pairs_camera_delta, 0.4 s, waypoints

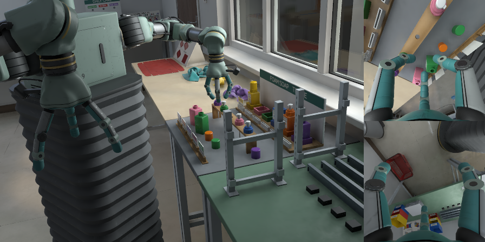R -204 49 701, 9 92 37, 65 -34 68, 142, tips 0 -82 147, 71 41 147, -71 41 147. L 152 -99 1470, 10 92 37, -15 38 -91, 42, tips 0 29 146, 25 -15 146, -25 -14 146. Base. Camera 620, -9 -92 -37

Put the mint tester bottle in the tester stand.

R: position x=+0 y=+0 z=-1 rotation rx=+0.1 ry=+0.0 rz=+0.0 | L: position x=-75 y=+23 z=+36 rotation rx=-2.4 ry=-23.0 rz=-9.1 grip=-1 thumb thumb_x=+0 thumb_y=-1 thumb_z=+0 index index_x=+0 index_y=+0 index_z=+0 middle middle_x=+0 middle_y=+1 middle_z=+0 | base forward=+0 left=+0 turn_left=+0.0
